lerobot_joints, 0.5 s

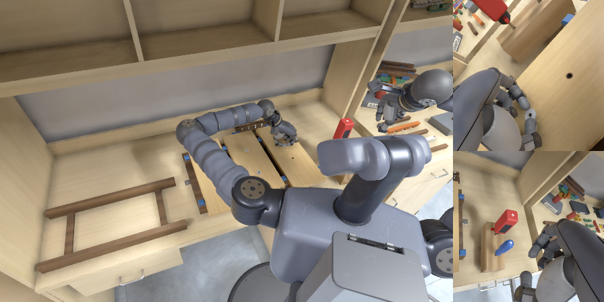R joints 146 35 -87 117 -70 95 -98, 360 -82 1135, 0 0 -100, 100 0 0, 10, tips 18 29 106, 18 65 108, 6 43 74, -10 40 66, -22 39 59. L joints 89 55 -91 104 104 -54 -25, 516 162 829, 1 0 -100, -36 93 0, 5, tips 18 -32 107, 18 -59 108, 6 -44 68, -10 -41 60, -21 -40 54. Torso joints 535. Base. Camera -314 183 1624, 66 19 -72, 28 -96 1
{"right_j1.pos": 145.7, "right_j2.pos": 35.5, "right_j3.pos": -87.5, "right_j4.pos": 116.6, "right_j5.pos": -70.4, "right_j6.pos": 94.8, "right_j7.pos": -97.6, "right_grip.pos": 11, "right_thumb_x.pos": 17.5, "right_thumb_y.pos": 29.1, "right_thumb_z.pos": 106.3, "right_index_x.pos": 17.7, "right_index_y.pos": 65.2, "right_index_z.pos": 107.8, "right_middle_x.pos": 6.2, "right_middle_y.pos": 43.3, "right_middle_z.pos": 74.2, "right_ring_x.pos": -9.8, "right_ring_y.pos": 39.9, "right_ring_z.pos": 66.1, "right_little_x.pos": -21.7, "right_little_y.pos": 39.1, "right_little_z.pos": 59.4, "left_j1.pos": 89.2, "left_j2.pos": 55.4, "left_j3.pos": -90.7, "left_j4.pos": 104.5, "left_j5.pos": 103.5, "left_j6.pos": -54.2, "left_j7.pos": -24.9, "left_grip.pos": 5, "left_thumb_x.pos": 18.0, "left_thumb_y.pos": -31.7, "left_thumb_z.pos": 107.0, "left_index_x.pos": 18.4, "left_index_y.pos": -59.2, "left_index_z.pos": 108.1, "left_middle_x.pos": 6.2, "left_middle_y.pos": -44.2, "left_middle_z.pos": 67.9, "left_ring_x.pos": -10.3, "left_ring_y.pos": -41.3, "left_ring_z.pos": 59.8, "left_little_x.pos": -21.4, "left_little_y.pos": -40.4, "left_little_z.pos": 54.2, "t1.pos": 534.7, "forward.pos": 0.0, "left.pos": 0.0, "turn_left.pos": 0.0}

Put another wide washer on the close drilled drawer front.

{"right_j1.pos": 145.7, "right_j2.pos": 35.5, "right_j3.pos": -87.5, "right_j4.pos": 116.6, "right_j5.pos": -70.4, "right_j6.pos": 94.8, "right_j7.pos": -97.6, "right_grip.pos": 10, "right_thumb_x.pos": 17.5, "right_thumb_y.pos": 29.2, "right_thumb_z.pos": 106.3, "right_index_x.pos": 17.7, "right_index_y.pos": 65.3, "right_index_z.pos": 107.8, "right_middle_x.pos": 6.1, "right_middle_y.pos": 43.3, "right_middle_z.pos": 74.3, "right_ring_x.pos": -9.9, "right_ring_y.pos": 39.8, "right_ring_z.pos": 66.0, "right_little_x.pos": -21.2, "right_little_y.pos": 39.0, "right_little_z.pos": 59.0, "left_j1.pos": 89.1, "left_j2.pos": 55.4, "left_j3.pos": -90.8, "left_j4.pos": 104.5, "left_j5.pos": 103.5, "left_j6.pos": -54.2, "left_j7.pos": -24.8, "left_grip.pos": 15, "left_thumb_x.pos": 17.5, "left_thumb_y.pos": -26.1, "left_thumb_z.pos": 106.4, "left_index_x.pos": 17.3, "left_index_y.pos": -68.2, "left_index_z.pos": 107.8, "left_middle_x.pos": 6.2, "left_middle_y.pos": -43.2, "left_middle_z.pos": 72.8, "left_ring_x.pos": -10.3, "left_ring_y.pos": -41.3, "left_ring_z.pos": 62.3, "left_little_x.pos": -21.4, "left_little_y.pos": -39.4, "left_little_z.pos": 58.2, "t1.pos": 534.6, "forward.pos": 0.0, "left.pos": 0.0, "turn_left.pos": 0.0}
